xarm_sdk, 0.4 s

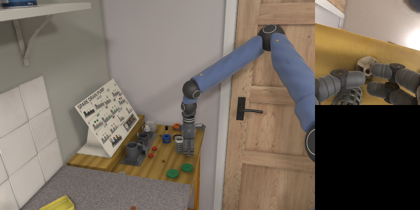R 412 -748 18, 1 0 -100, 22 98 0, 4, tips 0 -15 159, 15 14 161, -15 10 160. Base. Camera 701 365 795, -11 -91 -40, -99 14 -4
arm.set_servo_cartesian([412.3, -747.9, 18.2, 179.9, 0.5, 167.5])
arm.set_gripper_position(24)
arm.move_thumb(0.0, -15.1, 159.2)
arm.move_index(15.2, 13.6, 160.7)
arm.move_middle(-15.2, 9.9, 160.4)
base.move(0.0, 0.0, 0.0)

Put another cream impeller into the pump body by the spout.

arm.set_servo_cartesian([412.2, -748.2, 33.7, 179.9, 0.5, 167.5])
arm.set_gripper_position(0)
arm.move_thumb(0.0, -11.6, 157.0)
arm.move_index(15.2, 11.1, 159.1)
arm.move_middle(-15.2, 9.9, 159.3)
base.move(0.0, 0.2, 0.0)
